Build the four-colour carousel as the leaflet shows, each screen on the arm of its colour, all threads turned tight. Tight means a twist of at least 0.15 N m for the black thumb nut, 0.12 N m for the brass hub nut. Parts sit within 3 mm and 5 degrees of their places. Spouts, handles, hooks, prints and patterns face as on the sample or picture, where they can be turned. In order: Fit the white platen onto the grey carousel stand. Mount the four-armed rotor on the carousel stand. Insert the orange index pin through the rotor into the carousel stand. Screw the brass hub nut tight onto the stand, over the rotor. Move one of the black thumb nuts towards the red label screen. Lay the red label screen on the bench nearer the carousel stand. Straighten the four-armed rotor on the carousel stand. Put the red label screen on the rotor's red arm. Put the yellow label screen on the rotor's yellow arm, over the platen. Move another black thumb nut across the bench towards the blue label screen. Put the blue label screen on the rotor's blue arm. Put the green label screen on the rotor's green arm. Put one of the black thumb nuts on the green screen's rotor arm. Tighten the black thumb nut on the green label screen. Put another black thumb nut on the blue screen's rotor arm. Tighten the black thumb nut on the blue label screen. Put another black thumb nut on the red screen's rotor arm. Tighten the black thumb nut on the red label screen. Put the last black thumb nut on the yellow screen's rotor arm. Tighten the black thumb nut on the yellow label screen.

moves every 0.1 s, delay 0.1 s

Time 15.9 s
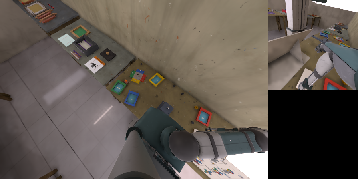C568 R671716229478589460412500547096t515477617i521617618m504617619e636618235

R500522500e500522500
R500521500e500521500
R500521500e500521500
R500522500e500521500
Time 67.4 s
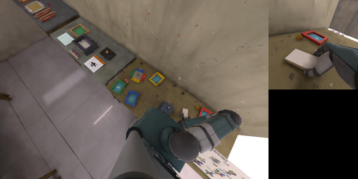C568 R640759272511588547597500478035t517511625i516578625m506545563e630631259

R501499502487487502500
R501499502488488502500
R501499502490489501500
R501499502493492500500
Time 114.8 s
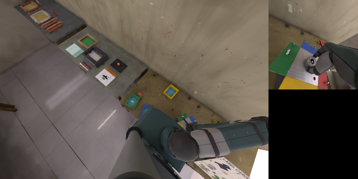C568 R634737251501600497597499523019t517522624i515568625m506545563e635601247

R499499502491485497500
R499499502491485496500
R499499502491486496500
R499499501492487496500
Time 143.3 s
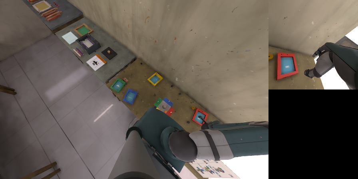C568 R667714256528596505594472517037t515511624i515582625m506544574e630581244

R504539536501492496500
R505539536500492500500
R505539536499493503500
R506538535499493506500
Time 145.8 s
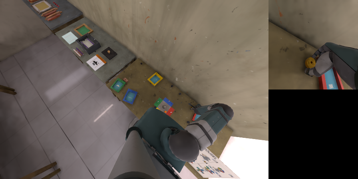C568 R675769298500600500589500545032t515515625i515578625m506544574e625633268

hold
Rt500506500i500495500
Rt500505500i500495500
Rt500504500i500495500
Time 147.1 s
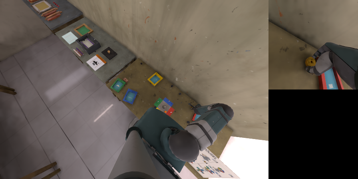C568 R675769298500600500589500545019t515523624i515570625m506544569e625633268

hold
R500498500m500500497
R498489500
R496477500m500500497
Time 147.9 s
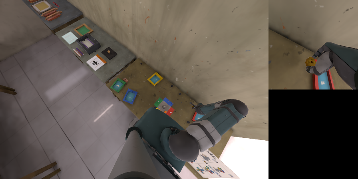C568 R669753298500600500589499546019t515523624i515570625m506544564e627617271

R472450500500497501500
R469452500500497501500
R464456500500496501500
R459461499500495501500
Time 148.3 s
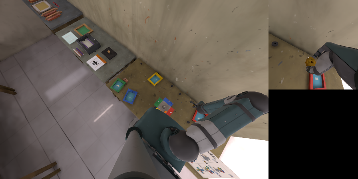C568 R657732297501600500586499550019t515523624i515570625m506545563e624594273

R454469500500494500500
R449477500500493500500
R446488500500492501500
R444496500500491501500
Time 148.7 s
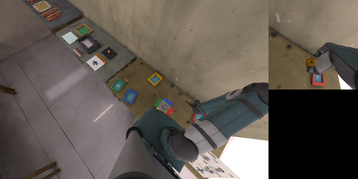C568 R637719297501600501581499558019t515523624i515570625m506545563e617580276

R443501500500490501500
R442503500500489501500
R443507500500488500500
R444510500500487500500
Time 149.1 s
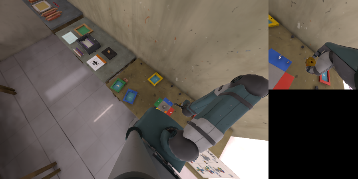C568 R613720296500600500572499570019t515523624i515570625m506545563e610581286

R444511501500486501500
R445510500500485501500
R452508500500486500500
R461507500500488500500
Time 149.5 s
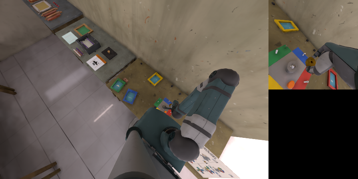C568 R590725295500600500555500583019t515523624i515570625m506545563e600591299

R476509501500492501500
R488510501
R496507501
hold
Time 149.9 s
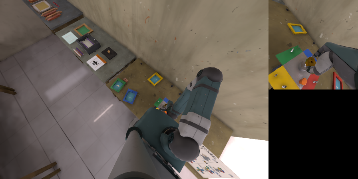C568 R581728295500600500547500588019t515523624i515570625m506545563e591598306

hold
hold
R500501500500499500500
R500503500
R499504500
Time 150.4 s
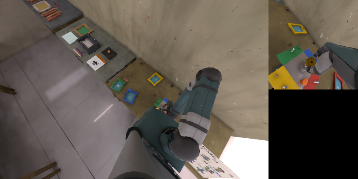C568 R581729296500600500547500588019t515523624i515570625m506545563e591599306

R499505500500499500500
R500505500
R500505500
R500505500
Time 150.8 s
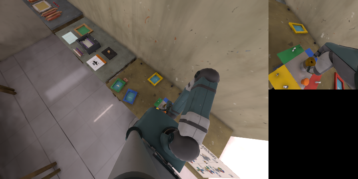C568 R581731296500600500546500589019t515523624i515570625m506545563e591601306

R500504500
hold
hold
hold
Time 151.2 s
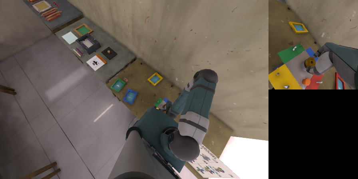C568 R581733296500600500546500589019t514523624i515570625m506545563e591603307

R500500500t501512498i502489498
Rt501504499i501496499
Rt500499500i500501500
Rt500498500i500502500
hold
R501501501
R501502501500500500500
R501501500
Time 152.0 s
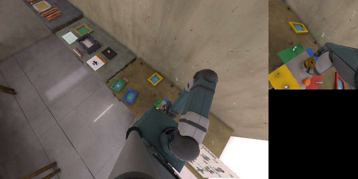C568 R581733296500600500546500589023t514520624i515572625m506545563e591603307

hold
Rt500501500
hold
R500500499
R497500494
R497500489500502501500t500502500
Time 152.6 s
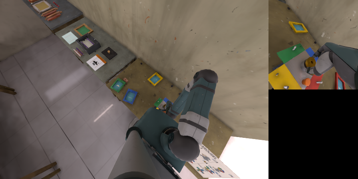C568 R581734296501600500546500589023t514520624i515572625m506545563e591604307

R505500487500505501500t500501500
R515500488500508500500i500494500
R517500500t500499500i500492499
R513500515m500500501
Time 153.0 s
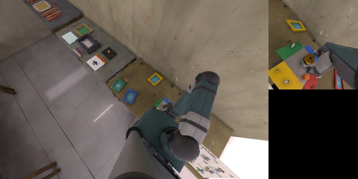C568 R583734291500600500552500586023t514521624i515575625m506545563e596605304

R499500519499496500500i500501500m500499505
R485500515499492500500m500500506
R479499513500490500500t503501500m500500506
R479500511501491500500t506506500m500500502
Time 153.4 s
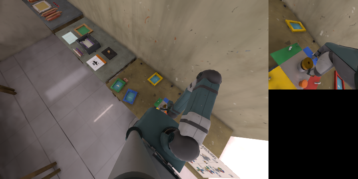C568 R583734297500600499548501588028t510515624i514572625m506544567e592602306

R482500500501494500500t506509500m500500502
R487500486t503509499
R500500481500504500500t501503500m500500502
R514500484500508500500t499499500m500500502
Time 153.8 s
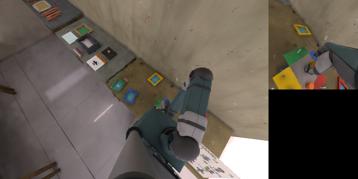C568 R576734296500600500540500592022t516521624i515573625m506544570e586604309

R521500486500510500500i500499500m500499503
R522500488500510500500i501493499
R519500500500507500500i501492499m500500501
R514500514499502500500
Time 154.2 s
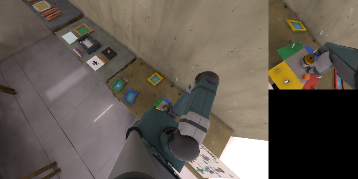C568 R583734292500600500551500586024t516521624i515576626m506543573e595605304

R500500519499496500500i500500501m500500501
R486500515500492500500m500500501
R479499513501490500500i500501500
R478500511501491500500t505507500
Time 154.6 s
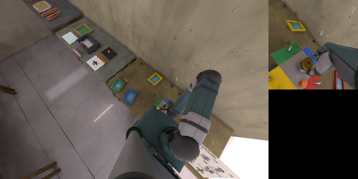C568 R583734297500600499548501588029t511515624i515573626m506543574e592602306

R482500500500494500500t505509500
R487500486t503508499
R501500481500503500500t500502499
R514500484501508500500t499499500
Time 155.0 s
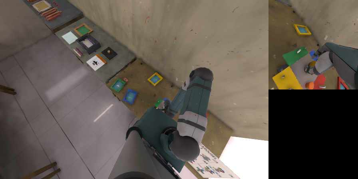C568 R576734296500600499540501592022t517522624i515573625m506543574e586604309

R521500487500511500500
R522500488499510501500i499494500
R519500500500506500500i499492500
R513500515i500496500
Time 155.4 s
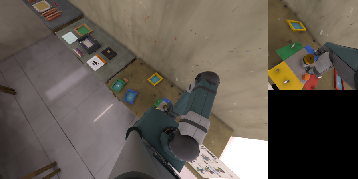C568 R583734291500600500552500586024t516521624i515576625m506543574e595605304

R500500519500496500500i500499500
R486500515499492500500i500501500
R479500513500490500500i500501500
R478500511501491500500t505507500
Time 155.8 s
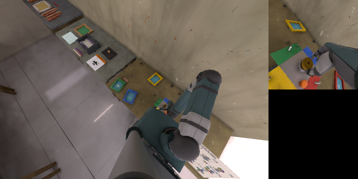C568 R583734297500600499548501588029t511514625i515573626m506543574e592602306

R482500500501494500500t504509499
R487500486500498500500t502508499
R501500481500503500500t500502500
R514500484500508500500t499499500
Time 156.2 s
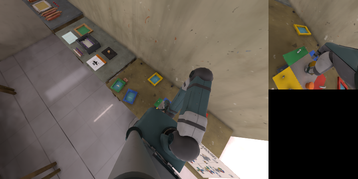C568 R576734296500600500540500592022t516522624i515573626m506543574e586604309

R521500487500511500500
R522500488500510501500i500494499
R519500500499506500500i500492499
R513500514500501500500
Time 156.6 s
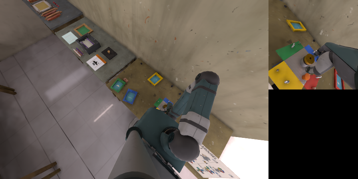C568 R583734292500600500552500586024t515521624i515575626m506543574e595605304

R499500518500496500500i500499500
R486500515500492500500i500501500
R480499513500491500500
R479500512501491500500t505506500
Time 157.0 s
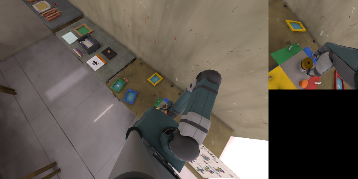C568 R582734298500600499546501589029t511514624i515573625m506543574e590602307

R482500500501494500500t504509500
R487500486t503508500
R500500481500503500500t500503500
R513500486500507500500t499499500
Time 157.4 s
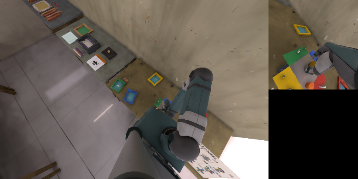C568 R576734296500600500540500592022t516521624i515573625m506543574e586604309

R515500497500506500500
R510500504i500494500
R504500505i500494500
Ri500497500
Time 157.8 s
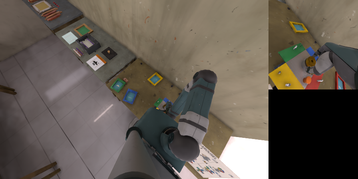C568 R580734295500600500546500589023t515521624i515575625m506543574e591604307

Ri500499500
Ri500501500
R501499499
R498500495
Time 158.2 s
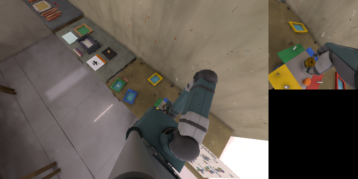C568 R581734296500600500546500589023t515520624i515572626m506543574e591604307

R498500490499501501500
R506500487499505501500
R515501489500508500500
R518501501500506500500i501494499
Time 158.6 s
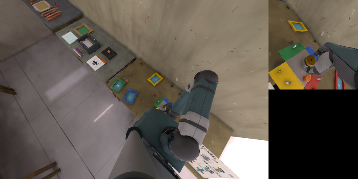C568 R582733292500600500549501587025t515520624i515578626m506543574e594605305

R514500515500501500500
R499499519500496500500i500499500
R485500515500492500500
R479500513500490500500
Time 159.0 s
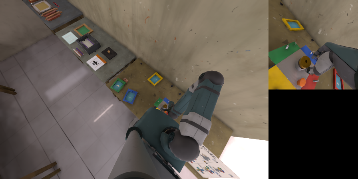C568 R586734296499600500551501586024t513519624i516572625m506543574e595602304

R478500511500491500500t506506500
R481500500501494500500t506510500
R487500486t503509499
R501500481500503500500t501503500
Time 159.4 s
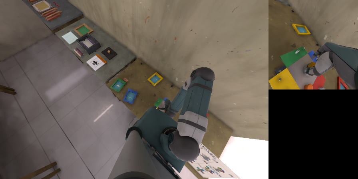C568 R577734299500600500541500591024t516519625i515573625m506543574e586602309

R515500484500508500500t499499500
R521500487500511500500
R522500488500511501500
R519500500t499499500i500493499
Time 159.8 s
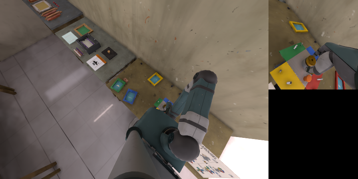C568 R581734293500600500549500587025t516521625i515578626m506543574e593605305

R513500515500501500500
R500500519499496500500i500499500
R486500515499492500500i500501500
R479499513500490499500
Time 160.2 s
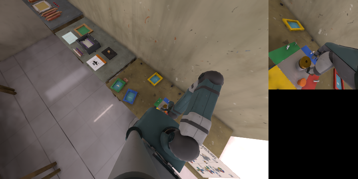C568 R585734296499600499551501586025t513518625i515572625m506543574e595602304

R478499511501491500500t506507500
R482500500501494500500t505510499
R487500486t503509499
R501500481500503500500t500503499
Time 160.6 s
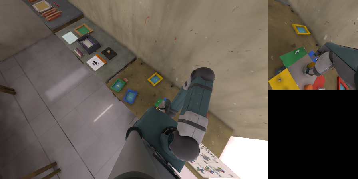C568 R578734299500600499541501591024t516519625i515573625m506543574e587602309

R514500484500508500500t499499500
R521500487500511500500
R522500488500511501500i500493500
R519500500i499492500
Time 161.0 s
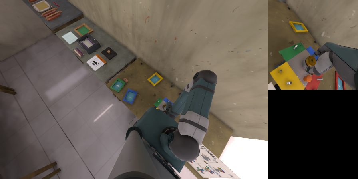C568 R582734292500600500550500586024t516521624i515577625m506543574e596605304

R514500514500501500500i500496500
R500500518500496500500i500499500
R486500515500492500500i500501500
R479500513500490500500t503501500
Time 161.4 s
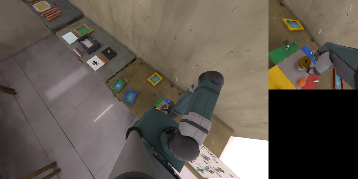C568 R586734296499600500551501586023t512519624i515572625m506543574e595602304

R477500511500491500500t510504501
R481500500501494500500t513509501
R487500487t508510500
R502500481500504500500t502504500
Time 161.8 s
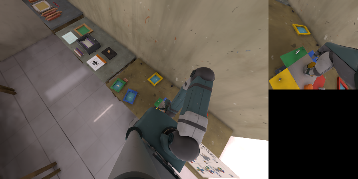C568 R578734299500600499540500591025t516518625i515573626m506543574e587602309

R515500484500508500500t498500500
R521500487500510500500t497498500
R522500488500511500500i499493499
R519500500i500492499
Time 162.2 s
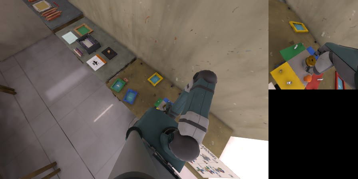C568 R581734293500600500548500588025t516522625i515579626m506543574e593605305

R514500514499501500500
R500500518499496500500t499500500i500499500
R485500515500492500500i500501500
R479499513501491500500
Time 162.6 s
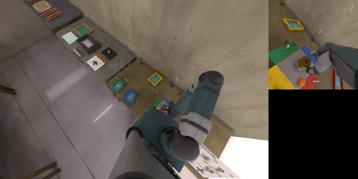C568 R586734296500600499551501586024t513519625i515572625m506543574e595602304

R478499511500491500500t507505500
R481500500500494500500t511510500
R487500487t507510499
R501500481501504500500t502504499
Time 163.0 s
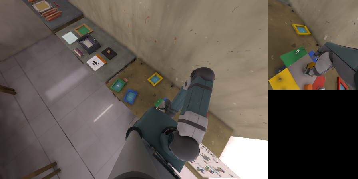C568 R578734299500600499540501592025t515518625i515573625m506543574e587602309

R514500486501508500500t499500500
R515500497500506500500t498498500
R510500504t498498500
R505500505i500494500
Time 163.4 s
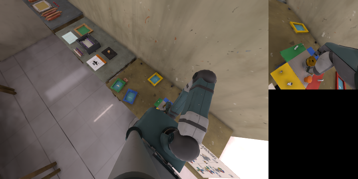C568 R580734294500600500546500589024t516522624i515577626m506543574e591605306

Ri500497500
Ri500499500
Ri500501500
R500499499
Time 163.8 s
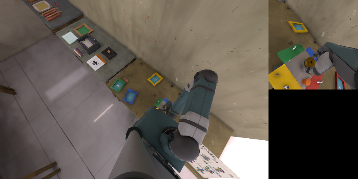C568 R581734296500600500547500588023t515520624i515572625m506543574e591604306

R497499495
R497500490500501500500
R505501488500505500500
R515500489500508500500
